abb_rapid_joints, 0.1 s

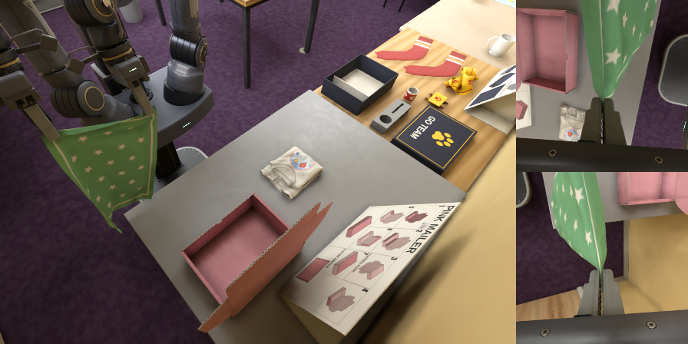R joints 51 -25 39 96 -2 77 -106, 351 -298 417, 36 -5 -93, 93 2 36, 2. L joints -60 27 3 84 -29 78 -23, 351 -104 357, 35 -1 -94, -94 0 -35, 2. Torso joints 505. Base. Camera 889 -253 832, -39 39 -83, 69 73 2
T_ROB_R: MoveAbsJ [51.3,-24.5,38.8,96.4,-2.0,77.0,-105.8], vmax, fine, tool0;
T_ROB_R: g_MoveTo 2.4;
T_ROB_L: MoveAbsJ [-59.5,27.2,3.0,84.0,-29.4,78.0,-23.1], vmax, fine, tool0;
T_ROB_L: g_MoveTo 1.8;
Set_torso [504.8];
Set_base [0.0,0.0,0.0];

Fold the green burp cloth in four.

T_ROB_R: MoveAbsJ [51.6,-23.0,38.8,98.7,-2.6,76.2,-105.7], vmax, fine, tool0;
T_ROB_R: g_MoveTo 0.0;
T_ROB_L: MoveAbsJ [-58.6,27.7,3.4,81.4,-27.5,81.5,-25.2], vmax, fine, tool0;
T_ROB_L: g_MoveTo 1.3;
